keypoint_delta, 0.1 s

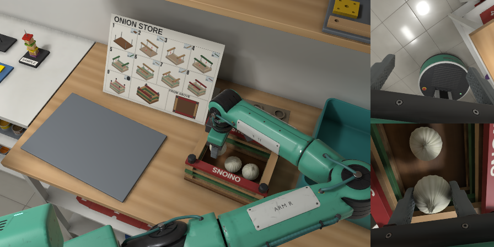R 126 954 592, 0 100 -1, -42 -1 -91, 52. L -701 849 521, 0 100 0, 91 0 40, 110. Base. Camera 1060, 2 81 58, 100 -2 0

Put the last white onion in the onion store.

R500538499498501497502501505 L500500500500500500500500500 B500500500
